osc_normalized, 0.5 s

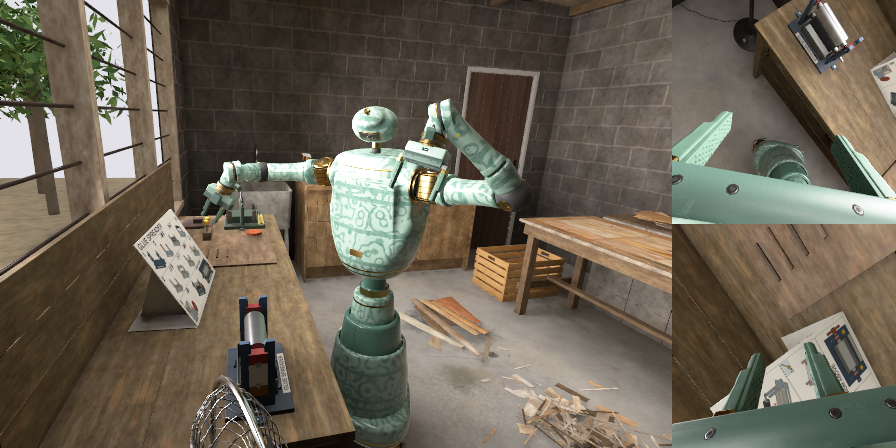R 463 -487 228, 25 -43 -87, -42 76 -50, 44. L 378 327 443, 40 -13 -91, 5 -99 16, 110. Base. Camera 1261 782 616, -75 -60 -27, -63 77 4

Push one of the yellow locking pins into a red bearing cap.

[0.000, 0.000, 0.000, 0.000, 0.000, 0.000, 0.20, 0.000, 0.000, 0.000, 0.000, 0.000, 0.000, -1.00, -0.166, -0.126, -0.114]
